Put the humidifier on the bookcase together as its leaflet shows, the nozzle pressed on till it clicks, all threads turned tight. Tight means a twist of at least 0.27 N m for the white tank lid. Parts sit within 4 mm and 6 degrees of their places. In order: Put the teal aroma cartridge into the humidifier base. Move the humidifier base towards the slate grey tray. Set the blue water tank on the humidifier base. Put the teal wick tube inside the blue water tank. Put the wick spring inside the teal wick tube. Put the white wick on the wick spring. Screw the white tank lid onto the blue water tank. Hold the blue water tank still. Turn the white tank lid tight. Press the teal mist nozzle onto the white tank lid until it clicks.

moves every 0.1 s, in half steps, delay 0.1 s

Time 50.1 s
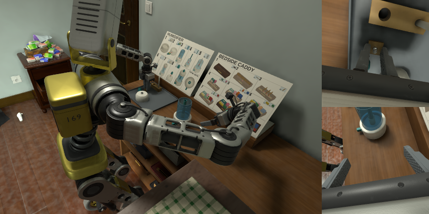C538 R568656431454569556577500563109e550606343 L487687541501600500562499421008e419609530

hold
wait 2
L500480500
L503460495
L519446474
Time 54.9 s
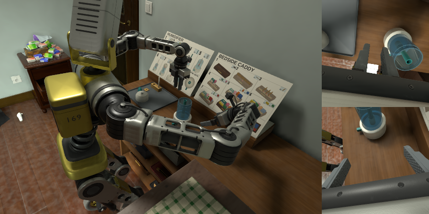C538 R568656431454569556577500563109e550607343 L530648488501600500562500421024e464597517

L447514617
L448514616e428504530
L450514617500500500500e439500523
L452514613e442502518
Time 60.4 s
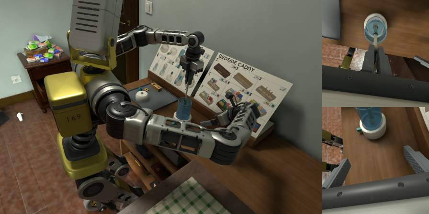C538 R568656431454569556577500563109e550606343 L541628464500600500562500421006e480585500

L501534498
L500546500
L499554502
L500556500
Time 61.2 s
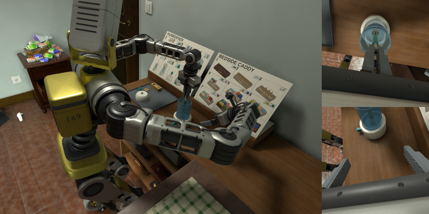C538 R568656431454569556577500563109e550606343 L541648463500600500562500421006e481596502

L500516500
hold
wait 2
L502500501501500498513
hold
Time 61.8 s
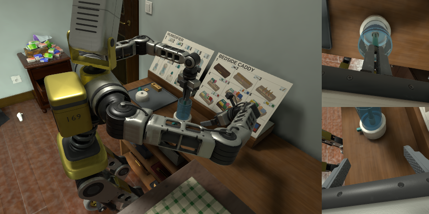C538 R568656431454569556577500563109e550606343 L541652463500600500562500421006e481597502

L500500500
hold
L500490500
L497472501
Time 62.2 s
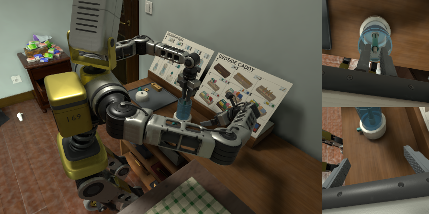C538 R568656431454569556577500563109e550606343 L542652463501600500562500421019e480597502

L486460513
L465458529500498500500
L444476546499496502500
L425504563499494502500e428500567
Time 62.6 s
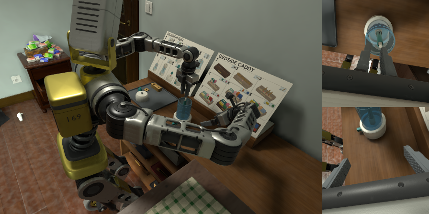C538 R568656431454569556577500563109e550606343 L538644466501600500562500422019e477594506

R496504507502500501494 L413524573500492500540e410510573
R486510517506500506500 L408528577500492500540e403512567
R474518529513500510500 L408530577499492502540
R468522540519500515500 L411530576499492502536
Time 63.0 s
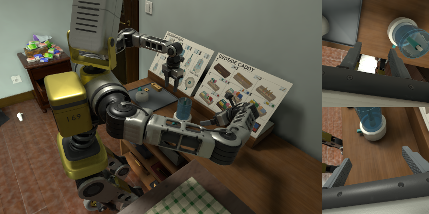C538 R566657432453567558577500563103e550607344 L520647482501600500566499425059e459595521

R465522545522500517500 L411530576500492500500
R463524546525500521500 L409530575502490501500
R464524544525500521500 L409530575501492503500
R465524542524500518500 L411532576499492502500
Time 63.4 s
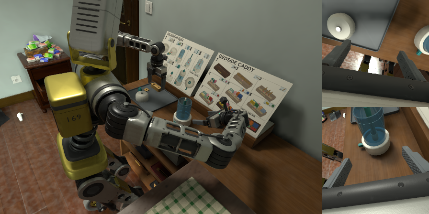C538 R559662442445550567577500563103e549617347 L500654499501600500571499430095e434599530

R467522539519500515500 L421544566500494500500
R474518529514500512500 L440560549500496500500e430508495
R486510517508502507500 L464562530
R495504509 L485550514
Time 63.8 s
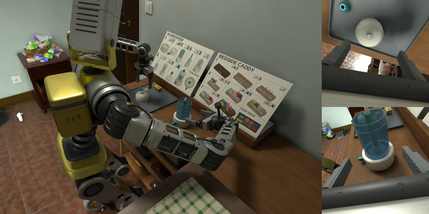C538 R552667450440531573577500564103e547627353 L482666514501600499574499433095e411602530

R499502502 L495532504
hold
hold
hold
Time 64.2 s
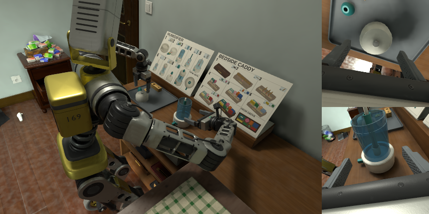C538 R551667451440531574578500563103e547627353 L481671515501600500574499433095e411604530

hold
L503518499
L503536499502500501500
L503552499
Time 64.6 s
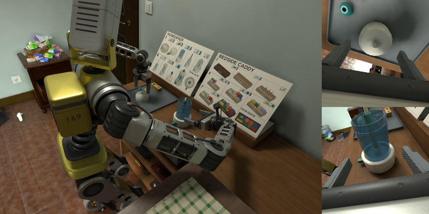C538 R551667451440531574578500563103e547627353 L481674515501600500574499433095e411604530

L500558500
L500550500
L500536500500500500500
L500518500
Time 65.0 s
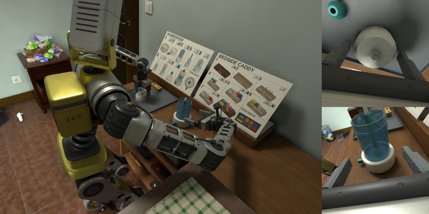C538 R551667451440531574578500563103e547627353 L481685514500600500574500433095e414608530

L500506500
hold
hold
L500498500500500500480
hold
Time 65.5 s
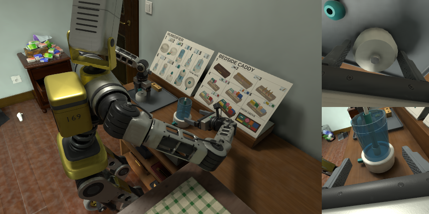C538 R551667451440531574578500563103e547627353 L481687515500600500574500433095e415608530

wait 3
L500500500500500500495
hold
hold
L504480498
L509456492500498500500
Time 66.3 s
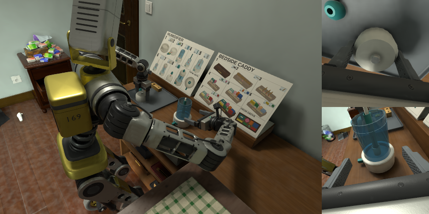C538 R551667451440531574578500563103e547627353 L481687515500600500574500433080e415608530

L532440472500486500500
L558434450500472500500e562482505
L576434435499460502500
L583436430499452502500
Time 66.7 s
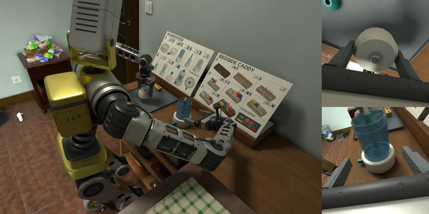C538 R551667451440531574578500563103e547627353 L488675508501600500581500442080e421606530

L584440428500446500500
L585440426501442498500
L587438427499440497500
L587438427498440499500e603470457
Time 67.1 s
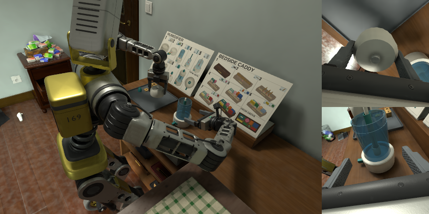C538 R551667451440531574578500563103e547627353 L509659490500600501599500484080e450601525

L585440426500442500500e598466449
L584440428501444498500e594468440
L583442430501448498500e586472434
L580450432501456498500e577470429
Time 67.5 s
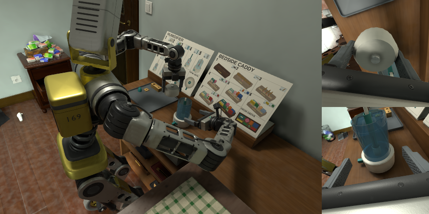C538 R551667451440531574578500563103e547627353 L526647476500600500598500522080e466596516

L563482446501468498500
L544516463498480499500
L524534482498490499500
L508536493
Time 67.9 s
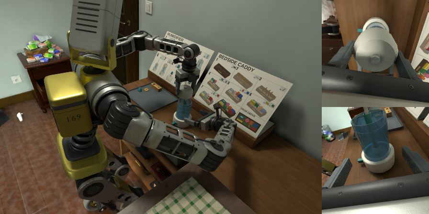C538 R551667451440531574578500563103e547627353 L540643464500600500589500546080e480593503

L501522498
hold
hold
R491504511500500500491 L501508498507500504500
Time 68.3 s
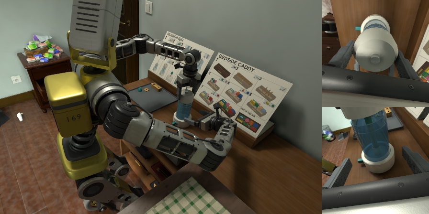C538 R551667451440531574578500563103e547627353 L541648463500600500588500548080e480595502

R482510524 L504514498512500507500
R472514533 L504514498510500506500
R469516535 L500510500507500504500
R467516539 L496506502
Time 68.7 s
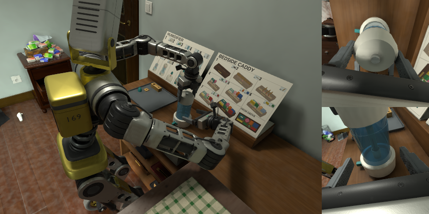C538 R547669456440531574578500563094e546629357 L542650463496600507588500548080e483596498

R469516538 L497502505500500500500
R475512532 L497504505495500497500
R483508522 L499506502491500495500
R489504512 L500506500491500495500
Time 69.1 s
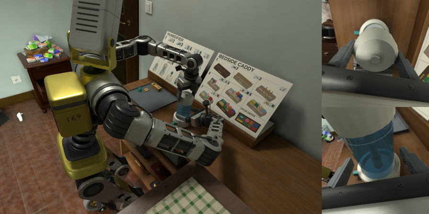C538 R541672463440531574578500563094e545631361 L541651464497600506588500548080e482596500

L500506500491500495500
R500500500 L501506498
L500508500
L501506498500500500504
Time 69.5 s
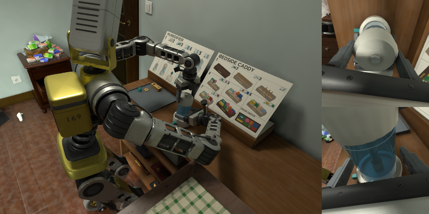C538 R540673465440531574578500563094e545632362 L541652464500600501588500548080e480598502

L500502500
R500500500502498501475
hold
R500500500500500500500
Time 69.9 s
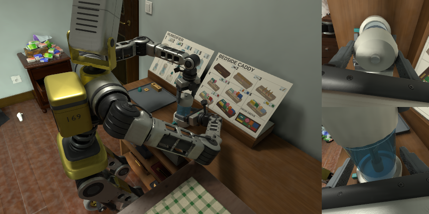C538 R540673465439530573577500564076e545632362 L541653463500600501588500548080e481598502

hold
hold
R500500500500500500493
hold
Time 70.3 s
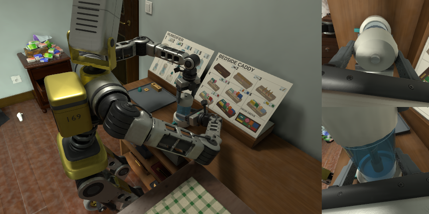C538 R540673465439530574577500564075e545632362 L541653463500600500588500547080e481598502

hold
R500500500500500500504 L502502501500526500500
L502502501500556500500e496496502
L500502500500580500500
L500502500500598500500
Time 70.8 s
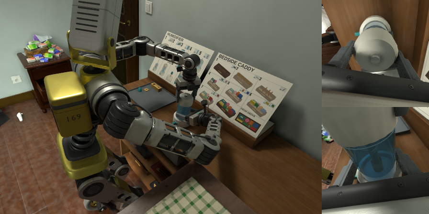C538 R540673465440530574577500563075e545632362 L541653463500600500598500521080e481598502

L500502500500604500500
L500502500500606500500e500498500
L500502500500606500500
L500502500500604500500
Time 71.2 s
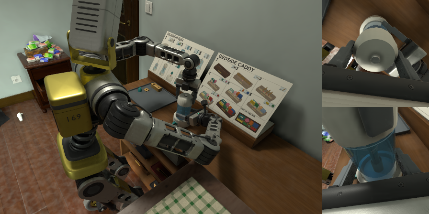C538 R540673465440530574577500563075e545632362 L541653463501600501584500446080e481598502

L502502501500604500500
L502502501500606500500e500500500
L500502500500606500500
L500502500500606500500
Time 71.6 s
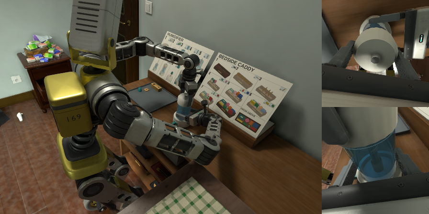C538 R540673465439530574577500563075e545632362 L541653463501600500520500402080e480599503

L500502500500606500500
L502502501502606501500e497498501
L502502501502604501500
L500502500502604501500
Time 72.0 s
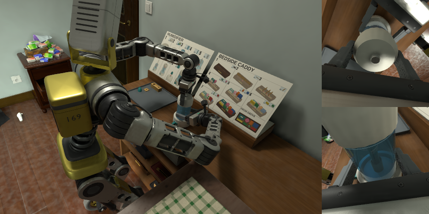C538 R540673465440530574577500563075e545632362 L541653463501600500436500424080e480599503

L500502500501606498500e500496500
L500502500501606498500
L500502500502606501500
L502502501502606501500
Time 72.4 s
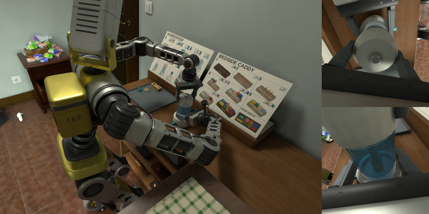C538 R540673465440530574577500563075e545632362 L541653463501600499401501483080e480599503

L500502500501606498500
L500502500501604498500e499500502
L502502501500604500500
L502502501500606500500
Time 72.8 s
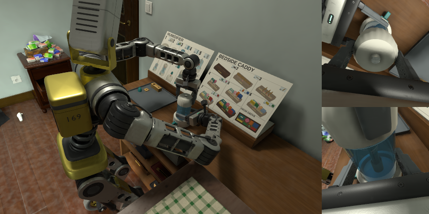C538 R540673465440530574577500563075e545632362 L541654464500600499425501567080e480600503

Re501500498 L500502500501606498500e500498500
L500502500501606498500
L500502500500606500500
L500502500500600500500
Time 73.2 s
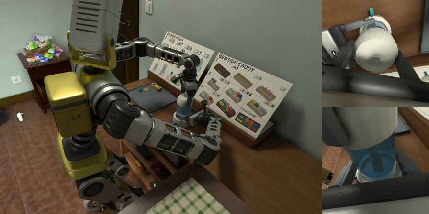C538 R540673465440530574577500563075e545632362 L541654463500600500486500599080e480600502

L500502500501580498500e497498501
L500502500501556498511
L500502500500530500500
hold
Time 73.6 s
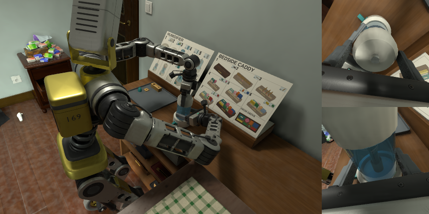C538 R540673465439530574577500564075e545632362 L541654463500600500539500592091e481600502

hold
L500500500500472500500
L500500500500444500500
L500500500500420500500e497498501
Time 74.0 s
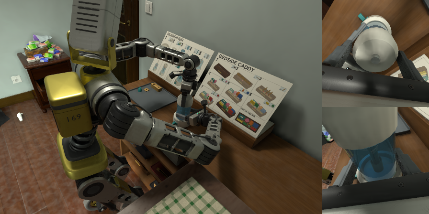C538 R540673465439530573577500564075e545632362 L541654463500600500527500596091e481600502

L500500500500404500500
L502500501500396500500
L502500501500394500500e497496501
L500500500500396500500
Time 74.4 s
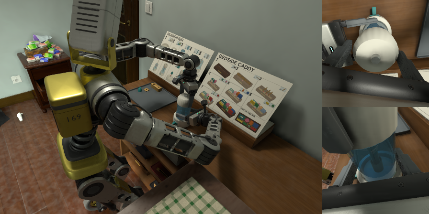C538 R540673465439530573577500564075e545632362 L541654463500600500456500590091e481601502

L500498500500396500500
L500500500500394500500e500496500
L500500500500394500500
L500500500500396500500
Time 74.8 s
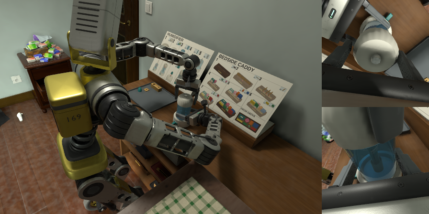C538 R540673465439531574577500564075e545632362 L541654463500600500402501521091e480599502

L499502502500396500500
L500500500500396500500e496496502
L498500499500396500500
L498500499500394500500
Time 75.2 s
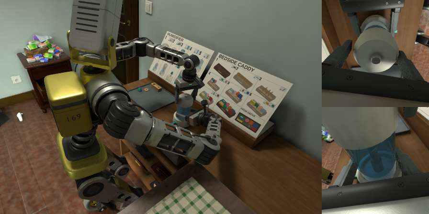C538 R540673465439531574577500564075e545632362 L541654464501600500411501454091e480600503

L500500500498394499500
L500500500498396499500e497496501
L500500500500396500500
L500498500500394500500
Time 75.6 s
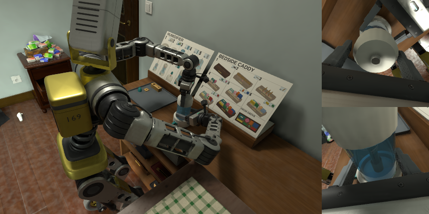C538 R540673465439530574577500564075e545632362 L541654464501600500471500404091e480600503

L500498500500398500500
L500500500499420502500e501496498
L501500498500446500500
L500500500500472500500
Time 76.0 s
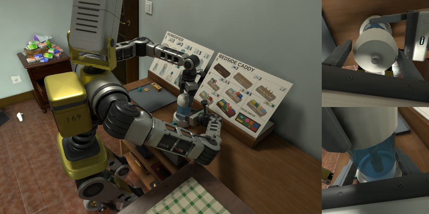C538 R540673465439531573577500564075e545632362 L541654464500600500537500407091e480599503

L500502500500490500485
hold
L500500500
hold
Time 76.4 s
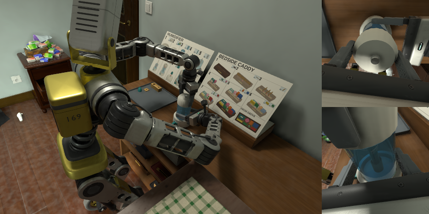C538 R540673465439530574577500564075e545632362 L541654464500600501545500411080e481599502

L500500500498506499495
L500500500500526500500
L500500500500552500500
L500500500500576500500
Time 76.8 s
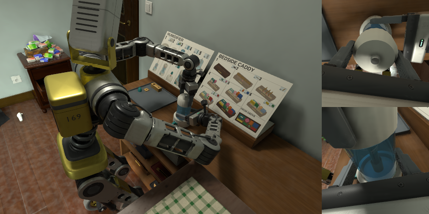C538 R540673465440530574577500563075e545632362 L541654464501600501526500403080e480600502

L500500500500592500500e500500500
L500500500500598500500
L500500500500600500500
L500500500500600500500e496496502
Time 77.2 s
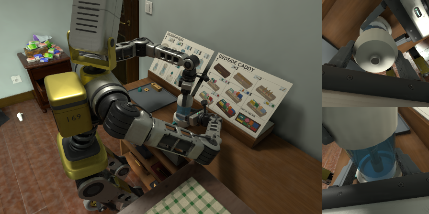C538 R540673465440530574577500563075e545632362 L541654463501600500464500407080e480600503

L500500500500600500500
R500500500 L500500500500602500500
L499500502502602501500
L499500502502600501500e497498501
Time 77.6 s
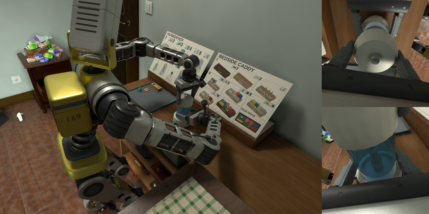C538 R540673465439530574577500563075e545632363 L541654463501600499406501467080e480600503

L500500500500600500500
L500500500500600500500
L500500500502600501500
L500500500503600499500e503496499
